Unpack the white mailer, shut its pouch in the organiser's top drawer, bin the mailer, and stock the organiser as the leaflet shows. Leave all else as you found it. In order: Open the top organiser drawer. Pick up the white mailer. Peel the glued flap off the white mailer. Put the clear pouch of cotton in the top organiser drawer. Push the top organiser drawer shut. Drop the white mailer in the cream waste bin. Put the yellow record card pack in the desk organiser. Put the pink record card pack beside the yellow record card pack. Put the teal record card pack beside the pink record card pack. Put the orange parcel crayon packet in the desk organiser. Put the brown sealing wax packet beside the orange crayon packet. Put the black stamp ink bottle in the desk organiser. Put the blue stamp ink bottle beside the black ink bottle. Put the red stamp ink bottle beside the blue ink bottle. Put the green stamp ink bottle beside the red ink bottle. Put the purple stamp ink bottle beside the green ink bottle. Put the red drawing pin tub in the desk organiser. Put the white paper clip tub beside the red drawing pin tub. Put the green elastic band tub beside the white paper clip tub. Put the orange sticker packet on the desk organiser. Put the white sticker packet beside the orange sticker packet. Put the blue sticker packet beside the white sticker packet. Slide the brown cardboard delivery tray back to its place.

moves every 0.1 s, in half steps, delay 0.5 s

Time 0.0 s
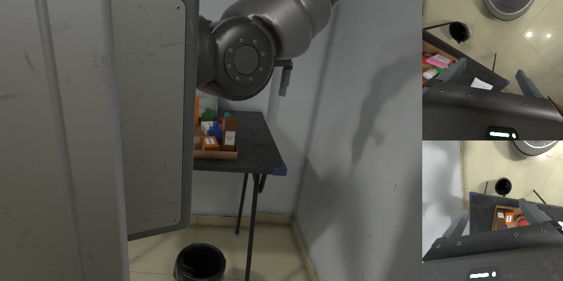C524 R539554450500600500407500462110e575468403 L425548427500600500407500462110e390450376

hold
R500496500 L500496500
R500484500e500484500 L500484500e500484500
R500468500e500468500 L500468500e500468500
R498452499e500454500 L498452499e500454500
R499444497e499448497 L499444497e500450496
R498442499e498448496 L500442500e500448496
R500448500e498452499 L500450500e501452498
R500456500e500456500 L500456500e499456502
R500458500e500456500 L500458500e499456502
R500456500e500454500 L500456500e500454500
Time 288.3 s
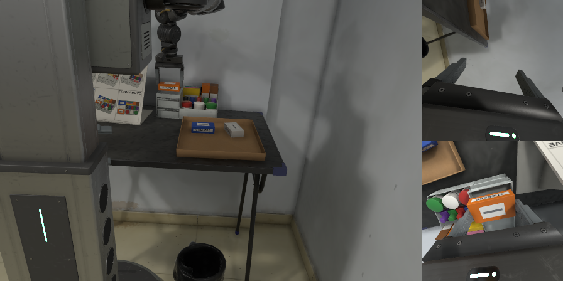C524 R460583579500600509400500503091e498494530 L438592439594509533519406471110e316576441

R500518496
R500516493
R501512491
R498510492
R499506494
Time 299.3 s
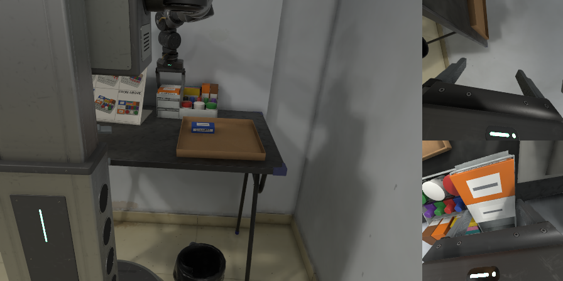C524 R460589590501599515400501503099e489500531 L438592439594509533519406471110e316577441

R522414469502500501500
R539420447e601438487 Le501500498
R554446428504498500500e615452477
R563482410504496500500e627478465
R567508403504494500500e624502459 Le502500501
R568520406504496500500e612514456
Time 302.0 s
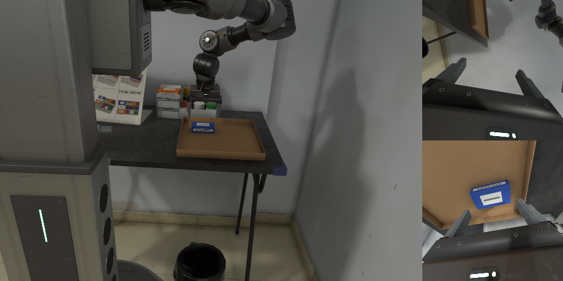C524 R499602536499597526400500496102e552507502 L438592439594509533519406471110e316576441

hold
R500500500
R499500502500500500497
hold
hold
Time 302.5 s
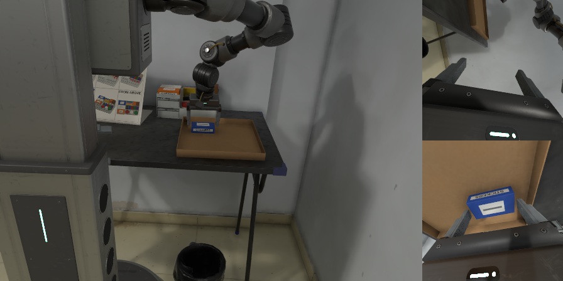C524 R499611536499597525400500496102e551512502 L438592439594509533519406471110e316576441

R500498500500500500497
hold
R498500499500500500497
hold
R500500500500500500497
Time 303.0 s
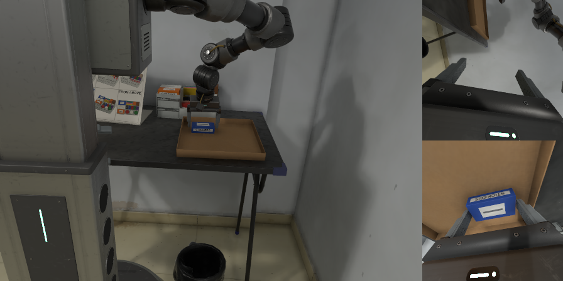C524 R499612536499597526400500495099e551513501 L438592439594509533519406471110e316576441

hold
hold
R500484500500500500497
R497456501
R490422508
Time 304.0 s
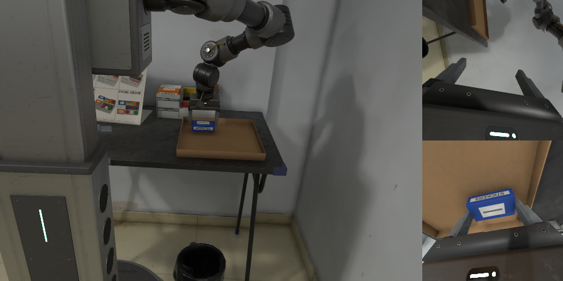C524 R499608536499597526400500495091e552511501 L438592439594509533519406471110e316576441

R429456592498504499500
R432468601500504500500
R439478609501504498500e413482551
R446486613e410486544
R451492616503504499500e403494540
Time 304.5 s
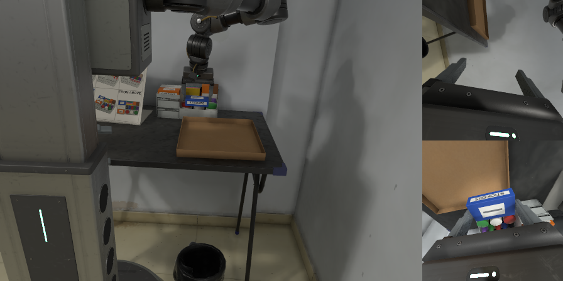C524 R490585545499596526400500497091e545497510 L438592439594509533519406471110e316577441

R455498618502504501500e398500536
R456500619502504501500
R460504614500504500500
R465510601501504498500e361516520
R473512583e365518510
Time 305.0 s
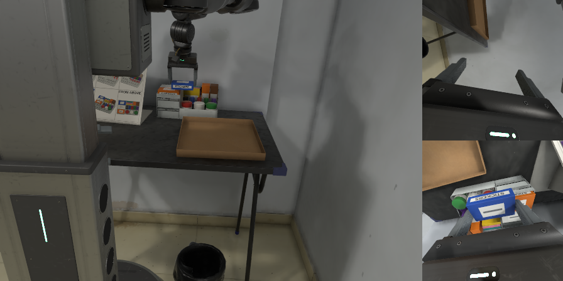C524 R474577570500597525400500500091e523492524 L438592439594509533519406471110e316577441

R481508559
R490502530
R499502509503500499500
hold
hold
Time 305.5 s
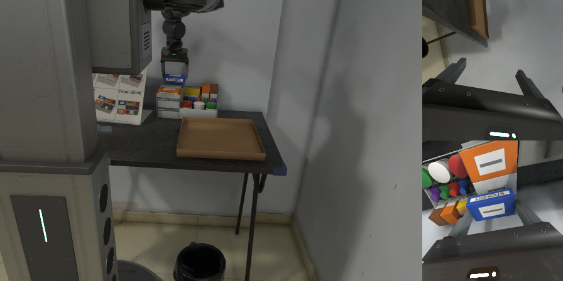C524 R463578597501597524400500503091e493493531 L438592439594509533519406471110e316576441

hold
hold
R500510500
R501522498502498501500
R499532497
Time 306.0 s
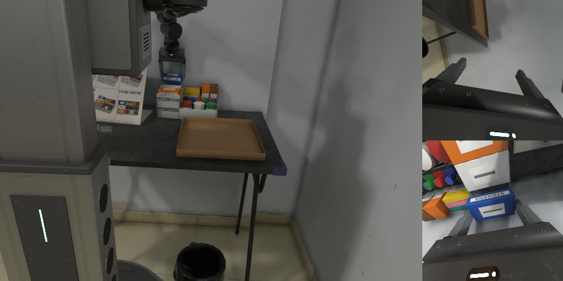C524 R461579605501597526400500504091e479496531 L438592439594509533519406471110e316577441

R499532497
R498530499
R500526500
R501520498
R501512498
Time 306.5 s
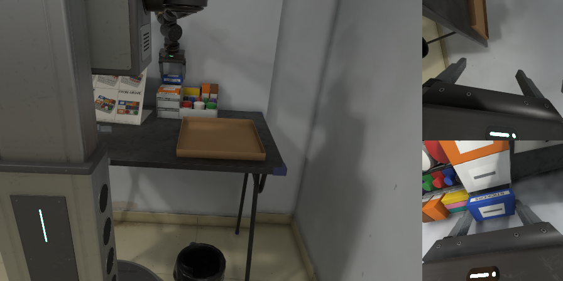C524 R461581605501597526400500503091e480497531 L438592439594509533519406471110e316577441

R501508498
hold
hold
hold
hold
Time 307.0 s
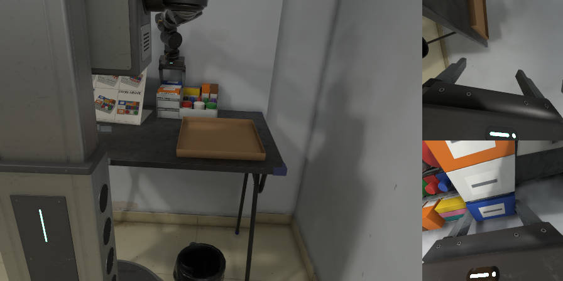C524 R461588605501596526400500503091e478502530 L438592439594509533519406471110e316577441

hold
hold
hold
hold
R502500501500500500509
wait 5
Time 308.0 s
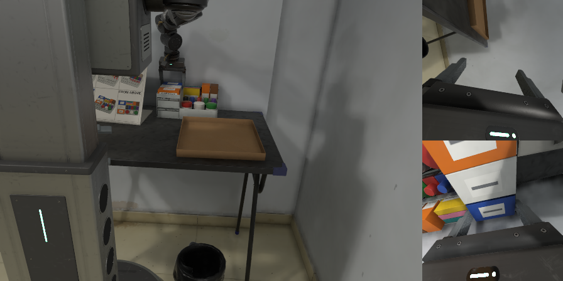C524 R461589604501596527400500503091e478503530 L438592439594509533519406471110e316577441

R501486498
R502462494
R505438482500498500500
R512428460498492499500e589430503
R520438439495476497497
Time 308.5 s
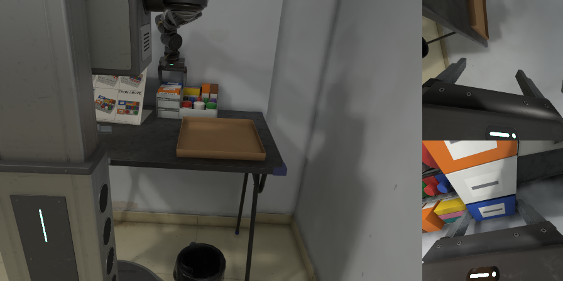C524 R461589605501596527400500503100e478503530 L438592439594509533519406471110e316577441

R525460421493454493500
R526486408491440492500
R530506395490434493500
R534518389488436492497e593484474
R535526387488438492500e578488474
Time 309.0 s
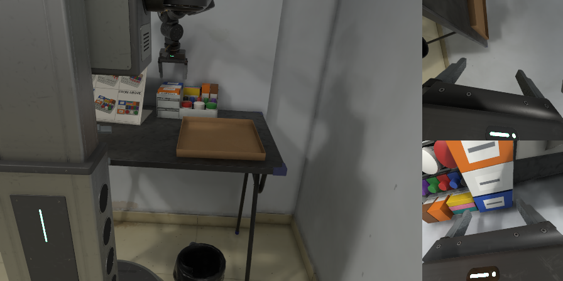C524 R462577600501596526400501499100e489494531 L438592439594509533519406471110e316576441

R533526386491440492500
R533528386491440492500
R534528384491438492497
R535526387488440492500e552500474
R535526387488440492497e547500475
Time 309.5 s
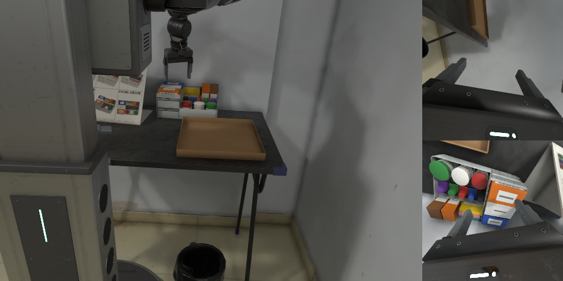C524 R469576576496598519412506452094e514486527 L438592439594509533519406471110e316576441

R534526389489440491500e540502478
R534530391491436492500e531508482
R532536399489434491500
R529548411491442492500
R524562425493460496500
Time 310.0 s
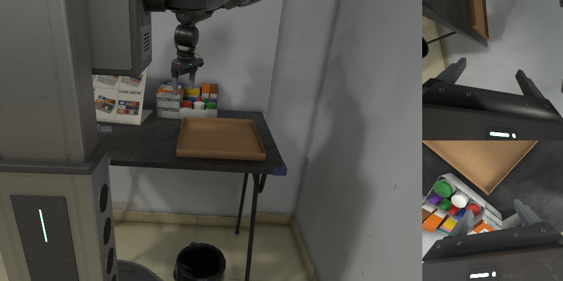C524 R478582549495599510447506415088e530485520 L438592439594509533519406471110e316577441

R518566447497482498497
R512564467498494499497
R505548484
hold
hold
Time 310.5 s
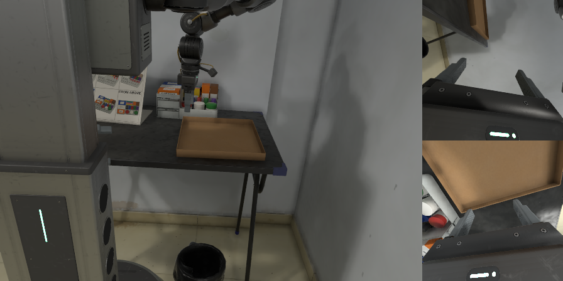C524 R486591524499600501496501400088e537488516 L438592439594509533519406471110e316576441

hold
hold
R500500500
hold
hold
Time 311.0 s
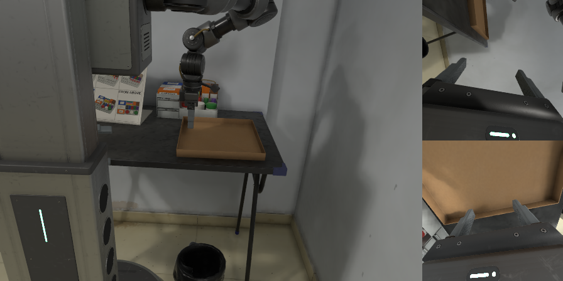C524 R488602519500600500501500400085e538498515 L438592439594509533519406471110e316576441

R493522500
R487546499e479530510
R481560500
R477554502
R469536499
R461516498
R445502500
R431500500
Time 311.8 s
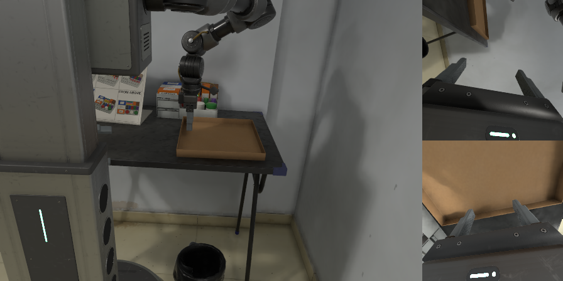C524 R486606518500600500501500400085e536501516 L438592439594509533519406471110e316576441

R417500499
R417500499e418506531
R423498498e422504526
R433498500
R461500498
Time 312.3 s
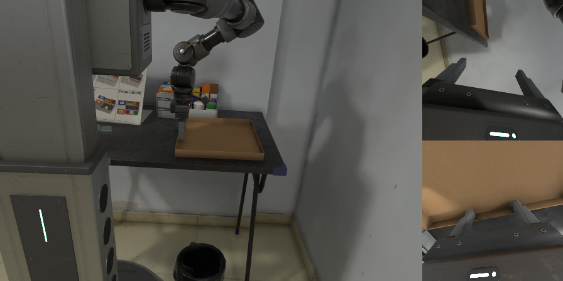C524 R478614518500600500501500400085e528508520 L438592439594509533519406471110e316577441

R484500499
hold
hold
hold
R507480500
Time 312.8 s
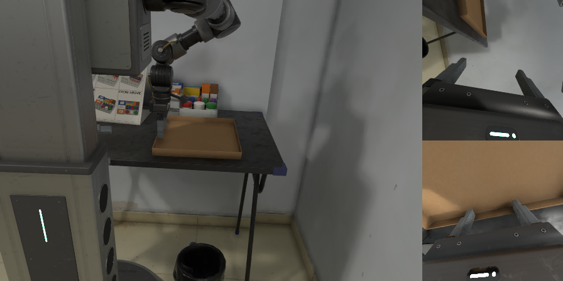C524 R459614518500600500501500400085e509510526 L438592439594509533519406471110e316576441

R516456501500500500508
R525430502
R533414500500500500515
R538404501
R538402501498500499507e543414492
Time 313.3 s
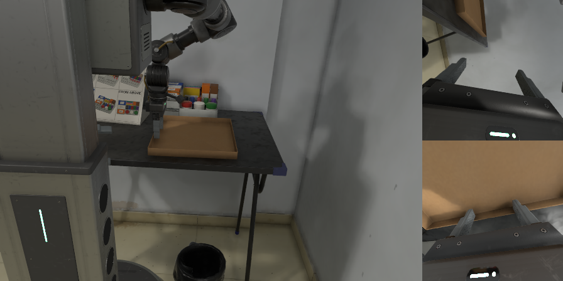C524 R457614518500600500501500400085e507511526 L438592439594509533519406471110e316576441

R538404501e542412487
R536406499498500499504
R532420499
R524438499
R516464501
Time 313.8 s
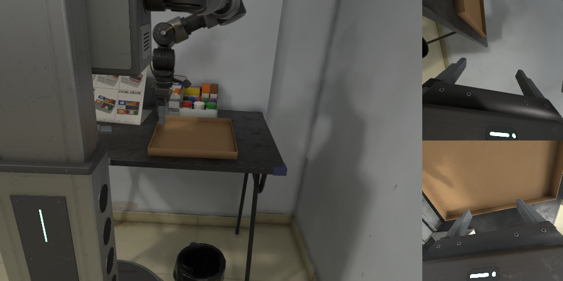C524 R464597518500600501501501400100e516498526 L438592439594509533519406471110e316576441

hold
hold
hold
hold
hold
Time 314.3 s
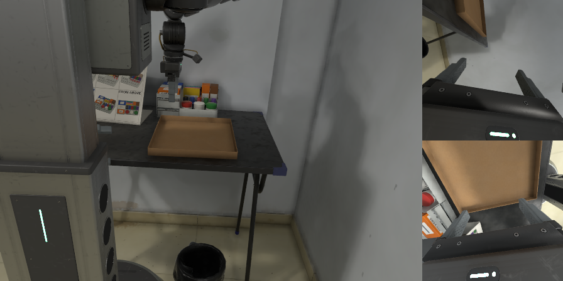C524 R472576518500600500501500400110e525480522 L438592439594509533519406471110e316576441

hold
hold
hold
hold
hold
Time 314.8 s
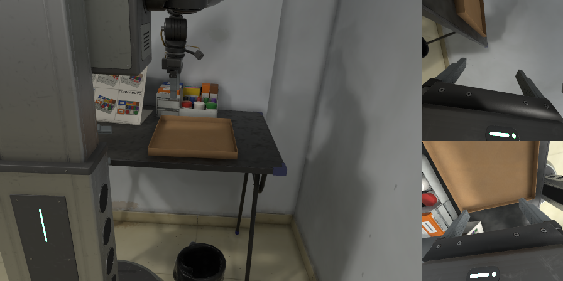C524 R472575518500600500501500400110e526479521 L438592439594509533519406471110e316576441

hold
hold
hold
hold
hold
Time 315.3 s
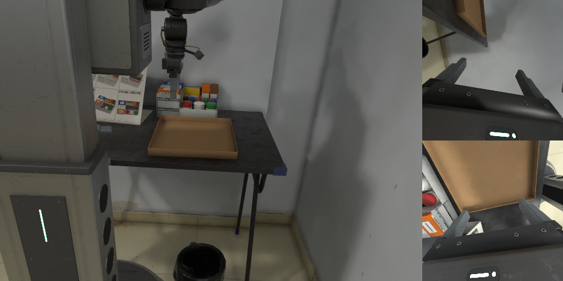C524 R472575518500600500501500400110e526479521 L438592439594509533519406471110e316576441

done
